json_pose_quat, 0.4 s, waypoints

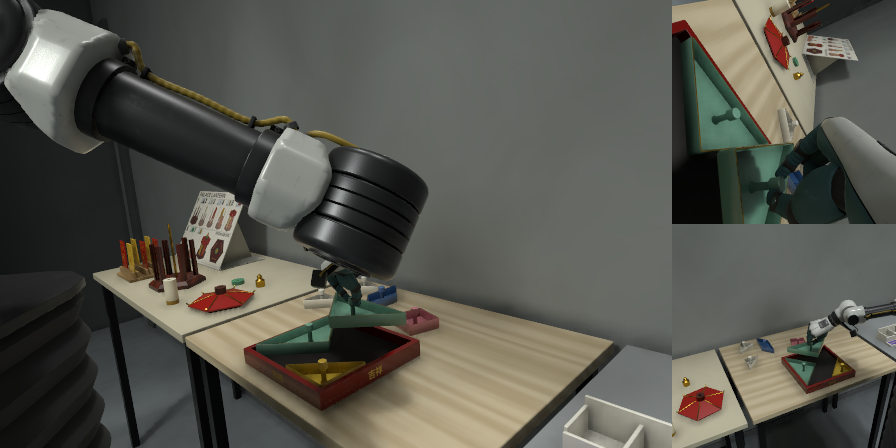R 449 -468 111, 40 -26 -88, 75 65 15, 3, tips 15 34 124, 16 60 125, 7 45 62, -10 43 56, -22 42 51. Base. Camera -392 -458 408, 99 1 -17, -1 -100 -9
{"arm": {"position": [0.449, -0.468, 0.111], "rotation": [0.243, 0.419, 0.874, -0.032], "gripper": 0.003, "thumb": [0.015, 0.034, 0.124], "index": [0.016, 0.060, 0.125], "middle": [0.007, 0.045, 0.062], "ring": [-0.010, 0.043, 0.056], "little": [-0.022, 0.042, 0.051]}, "base": [0.000, 0.000, 0.000]}

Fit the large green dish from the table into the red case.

{"arm": {"position": [0.449, -0.470, 0.102], "rotation": [0.243, 0.416, 0.876, -0.031], "gripper": 0.000, "thumb": [0.016, 0.047, 0.120], "index": [0.018, 0.048, 0.121], "little": [-0.021, 0.042, 0.051]}}
